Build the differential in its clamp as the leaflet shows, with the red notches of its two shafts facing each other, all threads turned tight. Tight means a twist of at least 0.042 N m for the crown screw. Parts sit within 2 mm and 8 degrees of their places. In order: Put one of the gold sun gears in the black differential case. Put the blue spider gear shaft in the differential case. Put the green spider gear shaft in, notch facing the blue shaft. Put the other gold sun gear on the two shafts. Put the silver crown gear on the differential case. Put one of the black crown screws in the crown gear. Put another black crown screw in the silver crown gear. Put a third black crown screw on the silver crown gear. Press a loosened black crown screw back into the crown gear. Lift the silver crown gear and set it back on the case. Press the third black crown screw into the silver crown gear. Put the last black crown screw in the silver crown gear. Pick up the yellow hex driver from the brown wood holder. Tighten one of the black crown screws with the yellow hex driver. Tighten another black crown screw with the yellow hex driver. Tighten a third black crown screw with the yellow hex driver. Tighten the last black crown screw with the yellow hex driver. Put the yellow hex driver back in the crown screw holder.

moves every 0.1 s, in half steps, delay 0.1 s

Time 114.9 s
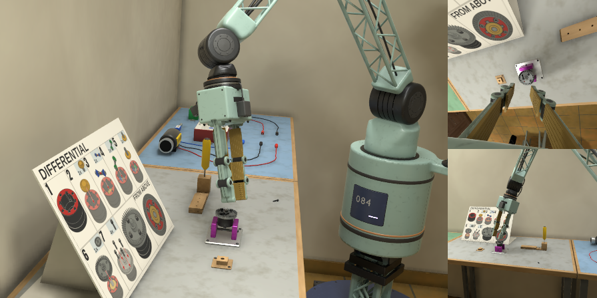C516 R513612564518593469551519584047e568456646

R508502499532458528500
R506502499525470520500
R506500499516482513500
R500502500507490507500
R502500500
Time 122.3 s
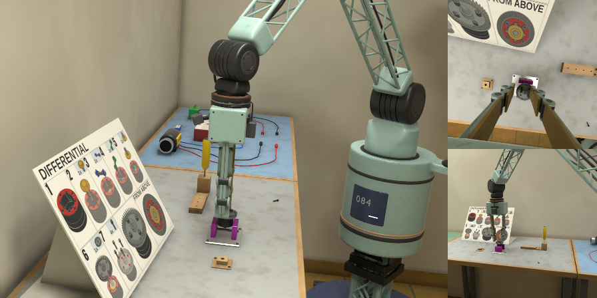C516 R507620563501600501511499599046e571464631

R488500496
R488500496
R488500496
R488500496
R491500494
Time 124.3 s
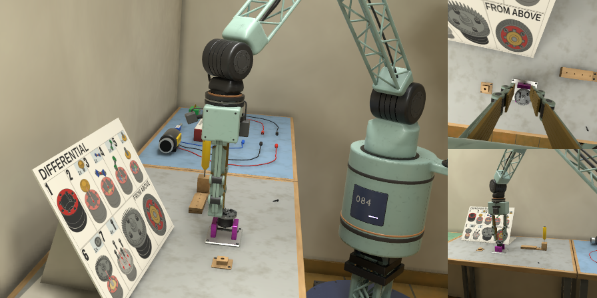C516 R503620564500600500510500599045e569465632

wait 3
R502500500
R504500503
R516500501
R527500498
R537500496
R541500497
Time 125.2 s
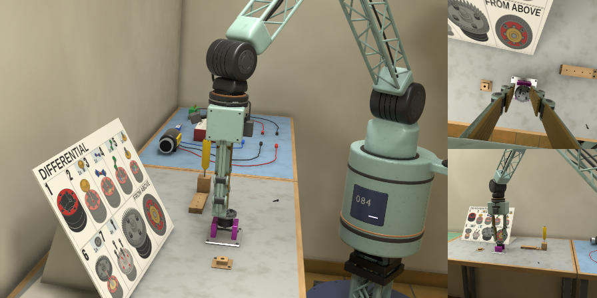C516 R507620564500600500510500599045e571463633

R539500496
R529500495
R515500496
R505500497
R501500496
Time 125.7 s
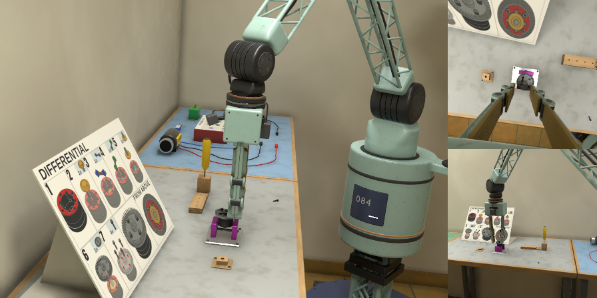C516 R515620563499600500510500599045e576460632

R501500494
R499500494
R499500496
R499500496500500500500
R497500495
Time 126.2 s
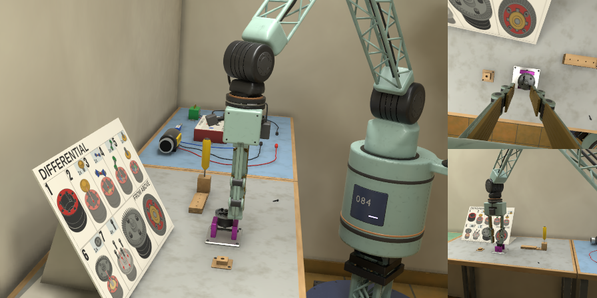C516 R515620562500600500510500599045e576461631

R494500497
R492500497
R490500496
R490500496
R490500498
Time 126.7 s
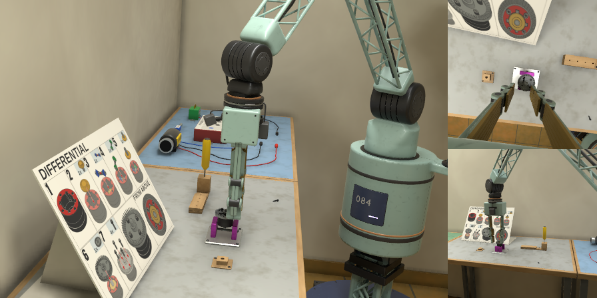C516 R514620563500600501511499599046e575462631

R490500498
R488500496
R490500496
R492500497
hold
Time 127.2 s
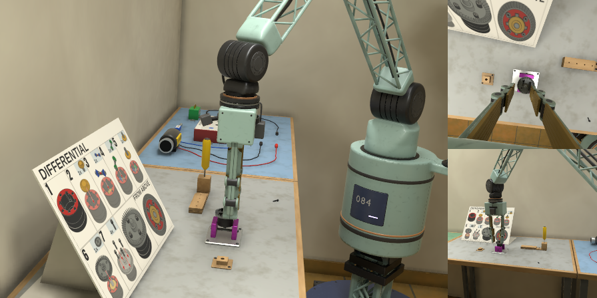C516 R512620563501600501511499599046e574463631

hold
hold
R498500500
R497496504
R499480504
R499460504500500500519
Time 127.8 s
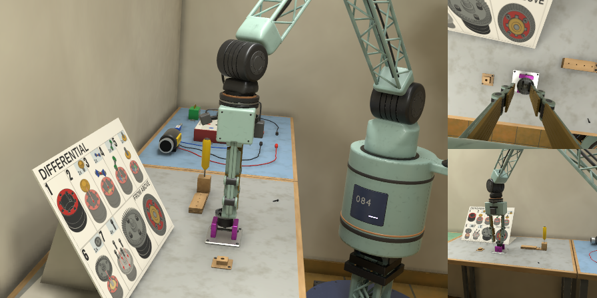C516 R511619563500600500510500599045e574462632

R500442502502496500500
R500436502506488503500
R502454502513472508500
R502480500520458511500
R500498500526446514500
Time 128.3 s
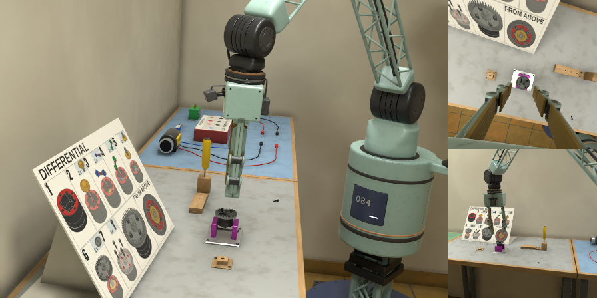C516 R512606564496600505496494600064e579457635

R502502502532436515500
R504504503538434516500
R502504500540434517500
R502502500542436515500
R502502502544436515500
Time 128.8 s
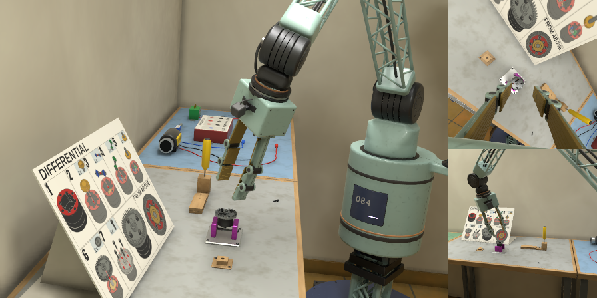C516 R512606564476594524449467579064e587460624

R502504500548438514500
R502502500551438512500
R502504500553440513500
R502502502553442513500
R502502498555442511500
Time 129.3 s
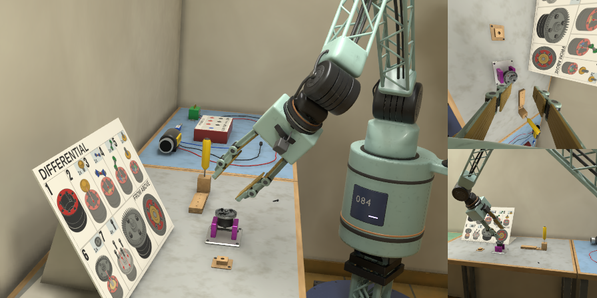C516 R512606565445573540423437511064e597465612

R502502500557444511500
R504502501559446512500
R502504500559446510500
R502502500559448510500
R502500500559450510500
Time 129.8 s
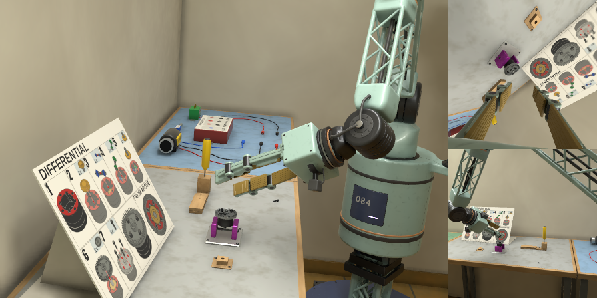C516 R512606565419547536441446440064e605472601

R502504498559452510500
R502510500559456512500
R504530501555460511500
R502550500547464508500
R500552500534474505500
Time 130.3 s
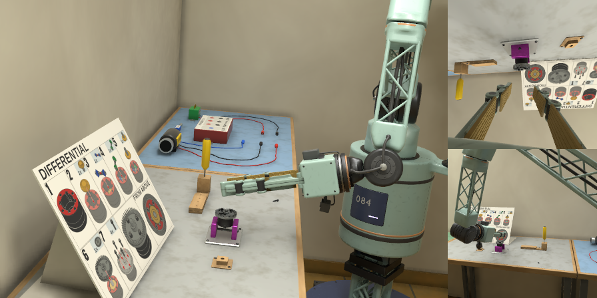C516 R513611565405525517480487403064e608479594

R500542500520486503500
R502524500510494502500
hold
hold
hold
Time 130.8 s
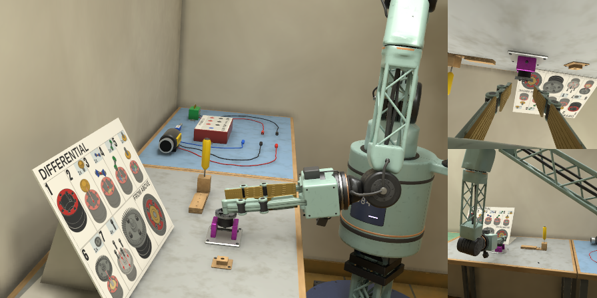C516 R513618565403520510490500400064e606488588

hold
hold
hold
R498512500500500500494
R498522500
R500528500
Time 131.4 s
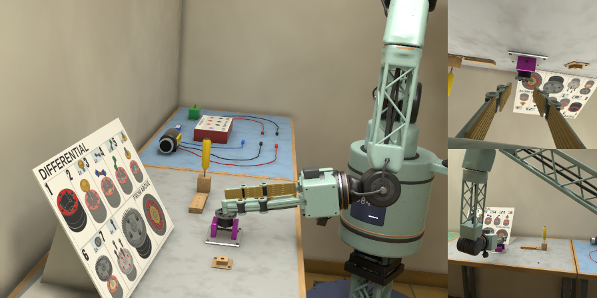C516 R513619565403521510490500401064e606488588

R502526500
R500520500
R500510500
R500504500
hold
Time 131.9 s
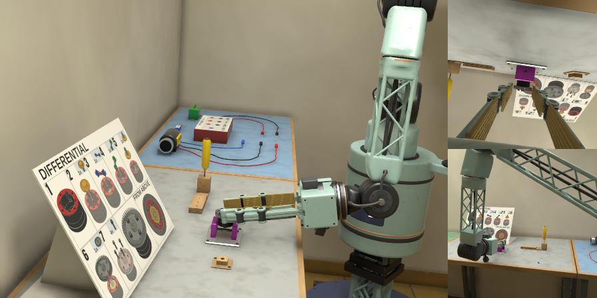C516 R513624565403520510490500401058e605493585

hold
R500500500500500500460
R500500500500500500460
R500500500500500500460
hold
R500500500500500500460
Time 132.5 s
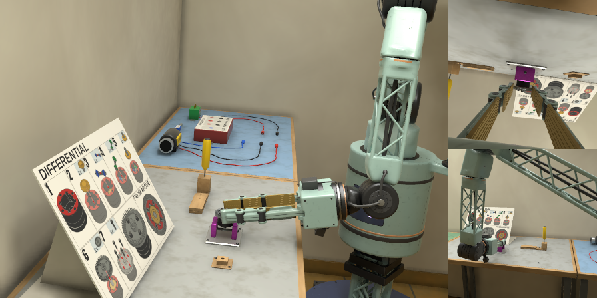C516 R513625565403520510490500401051e605493585

R500500500500500500490
R500500500500500500490
R500500500500500500490
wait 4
R500498500
R500496500
R500494500
R500492500
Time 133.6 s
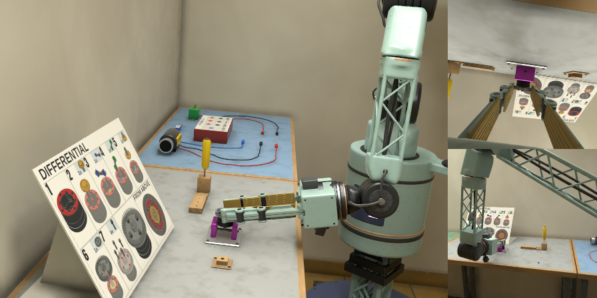C516 R513624565403520510490500401050e605493585

R500492500
R500492500
hold
hold
hold
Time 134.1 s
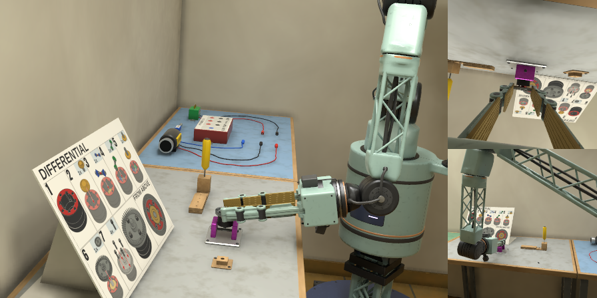C516 R513624565403522510490500401050e605492586

hold
hold
hold
hold
hold
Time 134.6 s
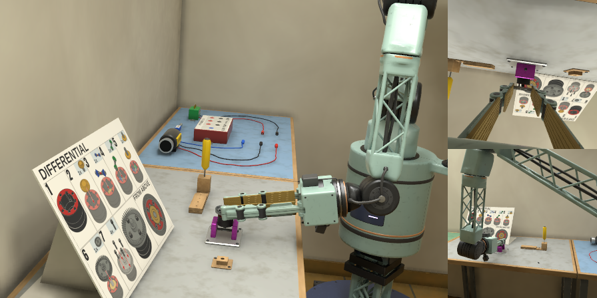C516 R513623565403520510490500401050e606492586

R500492500
R500482500
R500474502
R500470502
R501472504
R505478509
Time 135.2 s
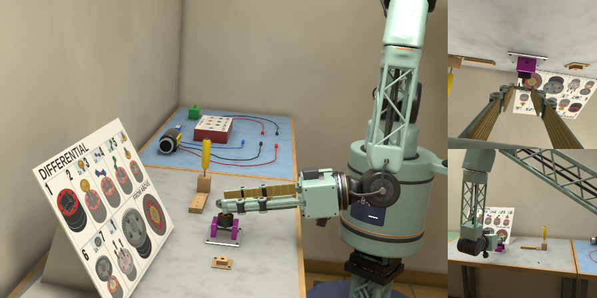C516 R513619565403521510490500401050e606487589

R510488524499500496500
R516496539500502490500
R520496554499502482500
R524498565498502475500
R527502571497502471500
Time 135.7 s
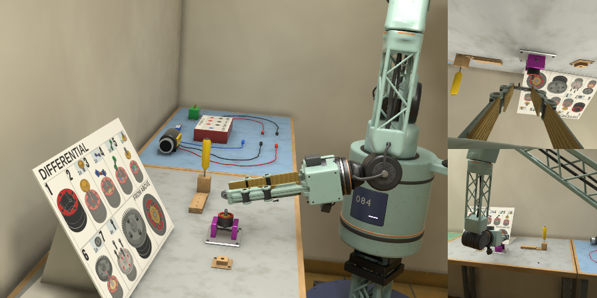C516 R516615571404525509490500400050e608478595

R527510573497502469500
R523518569500504465500
R520524562498504463500
R514526549496502461500
R508528538497502459500
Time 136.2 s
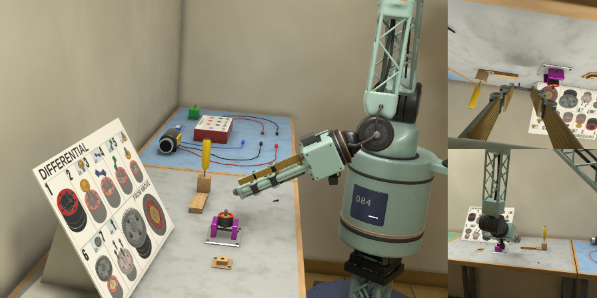C516 R523617590413549508490500400050e607460613

R506530525499502459500
R502528514497500459500
R499522508496500463500
R495518503495500467500
R496516499495498471500
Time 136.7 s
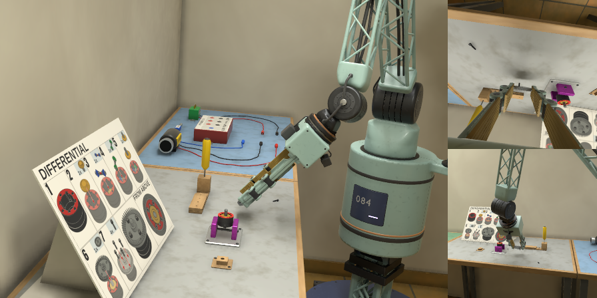C516 R525626599438578508489501401050e599450630

R494512499496498473500
R496508499496500473500
R494506499496500475500
R494506499498500477500
R496504501497500479500
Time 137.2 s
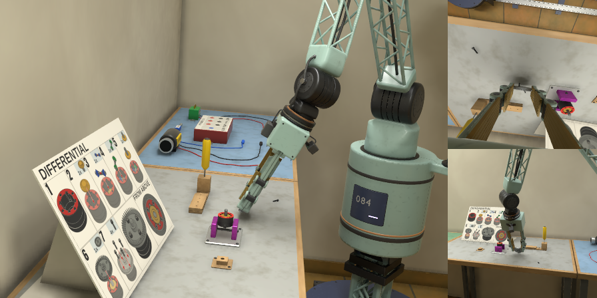C516 R524629598457590505489501401050e592448639

R496502501497500479500
R498502502497500479500
R496502499497500479500
R496504501498500477500
R496502501496500475500
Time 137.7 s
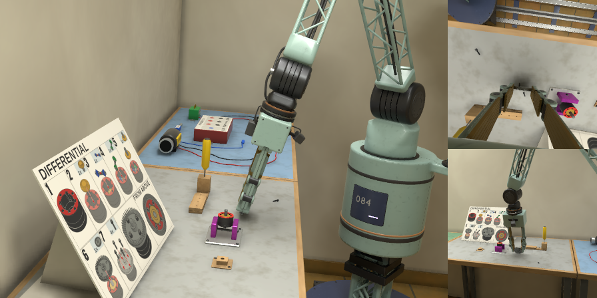C516 R523630598477597503489501401050e585448643

R496504501497500471500
R498502502497500469500
R496504499495500467500
R498502502495500467500
R496504501495500469500
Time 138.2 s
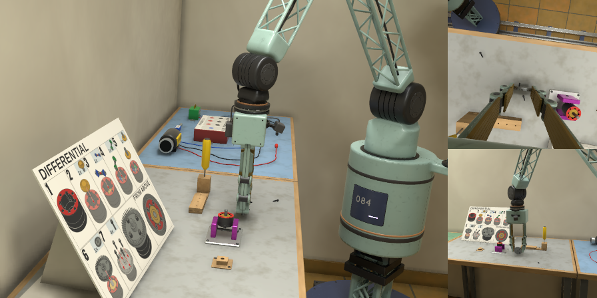C516 R521630598503600500489501401050e573453647

R498502502497500471500
R498504502496500475500
R498502502498500477500
R498502500498500486500
hold
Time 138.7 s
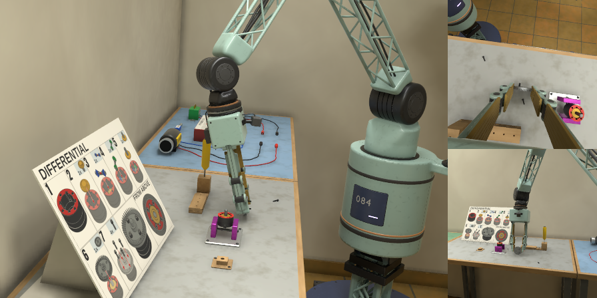C516 R520631599528596497489500401050e560462648

R502500502
hold
hold
hold
hold
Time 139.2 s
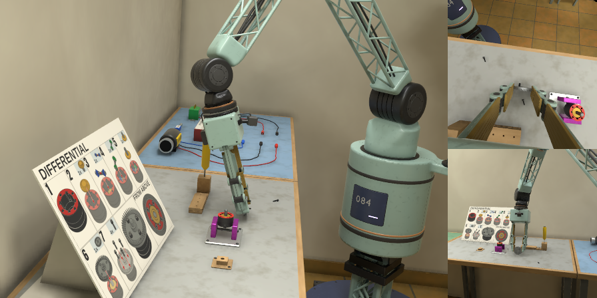C516 R520631599530595497489500401050e558462648

R502498500500500510500
R504494501502498523500
R506488501505498533500
R504486499504500537500
R506486499504500539500
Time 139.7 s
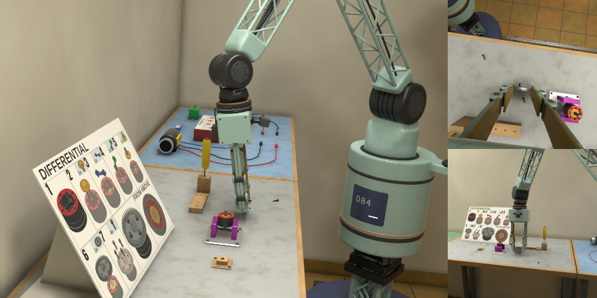C516 R521630599514599499490500401050e566457648

R506486499506498539500
R506486499504498535500
R504486499505500531500
R504488499503500529500
R505488497504500525500
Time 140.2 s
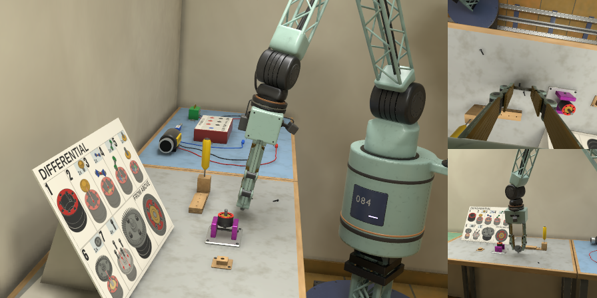C516 R522627599484599501490500400050e583447647

R504488499502498523500
R504488499502498523500
R505488497502500523500
R503484494504500525500
R501482492504500527500
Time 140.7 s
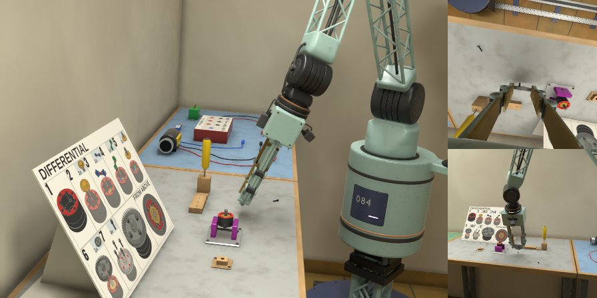C516 R523624598461592503491500400050e593444644

R500478488504500527500
R497476483503500529500
R494476477503500531500
R493478470503500533500
R490480462502500535500
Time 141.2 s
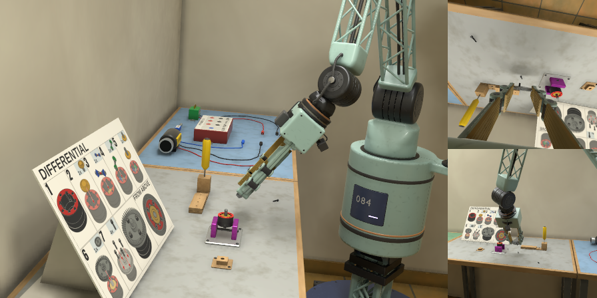C516 R523617594439579505492500400050e601445637

R487482455502500537500
R484484449503498541500
R481490444503498541500
R479498440503500541500
R479502440503500543500
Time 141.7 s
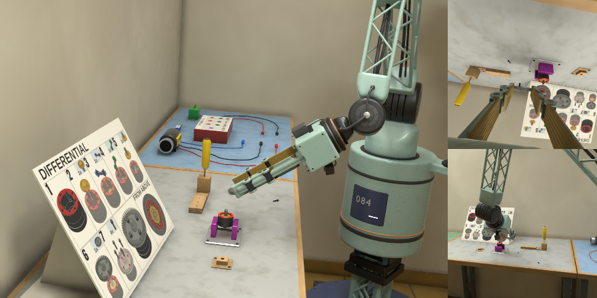C516 R519613582418557506493500400050e606456618

R481506442503498541500
R484506449502498539500
R486510459501498533500
R490514474502498527500
R494518487501498516500
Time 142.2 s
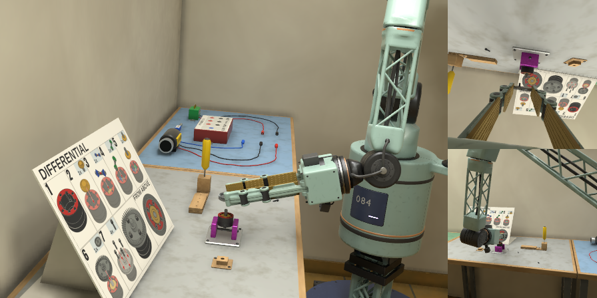C516 R514615566404525507493500400050e607479595

R499522496
R498522502
R498518502
R500510502
hold
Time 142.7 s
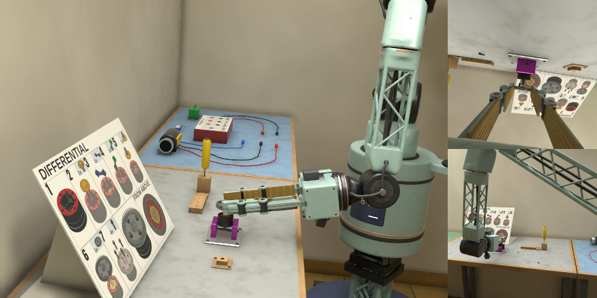C516 R513620565402520506494500400050e606488588

R500500500
hold
hold
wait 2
R500502500500498500500
R500504500500496500500
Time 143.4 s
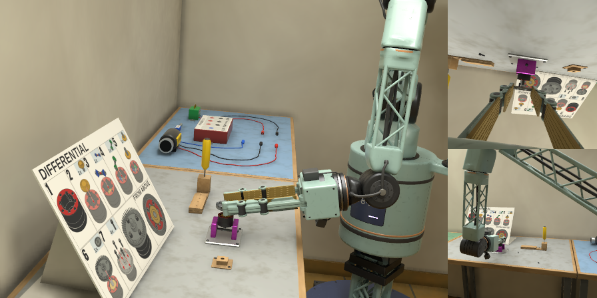C516 R513620565402521506494500400050e606488588

R500506502
R500506502
R500504500
R500504500
hold
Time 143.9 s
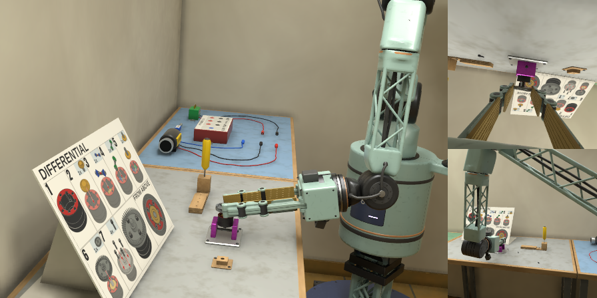C516 R513621565402521505495500400050e605489588

hold
hold
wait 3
R500502500
R500504500
hold
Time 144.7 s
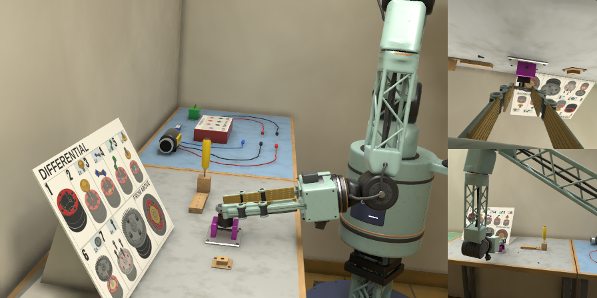C516 R513622565402521505495500400050e605489587

R500502500
R502504500
R500504500
R500504500
hold
